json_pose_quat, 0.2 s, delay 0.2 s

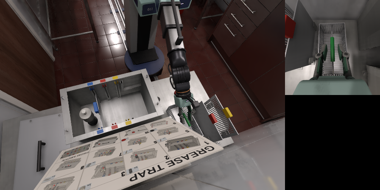R 833 -116 87, 71 4 -71, 6 -100 0, 32. Camera 931 -418 767, -38 19 -91, 32 95 6
{"arm": {"position": [0.833, -0.116, 0.087], "rotation": [0.012, -0.924, -0.028, -0.382], "gripper": 0.032}}

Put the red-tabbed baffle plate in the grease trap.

{"arm": {"gripper": 0.000}}
